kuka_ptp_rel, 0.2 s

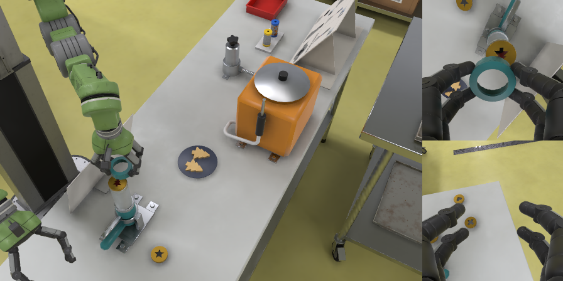R joints 14 -13 74 63 35 -87 105, 668 -308 275, 79 -4 -61, -5 -100 0, 66, tips 18 -41 147, 18 41 147, -18 41 147, -18 -41 146. L joints -24 36 59 22 105 164 165, 584 -25 273, -1 1 -100, -82 -58 0, 42, tips 19 29 146, 18 -29 146, -18 -28 146, -18 28 146. Torso joints 766. Base. Camera 1144 -365 1187, -38 48 -80, 78 62 0

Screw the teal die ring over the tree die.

R: PTP_REL {A1 -0.07, A2 -0.10, A3 0.07, A4 0.08, A5 -0.06, A6 -0.04, A7 0.07}
R: GRIP(66.3)
L: PTP_REL {A1 -1.34, A2 2.30, A3 -6.50, A4 4.37, A5 0.40, A6 -0.21, A7 4.82}
L: GRIP(27.6)
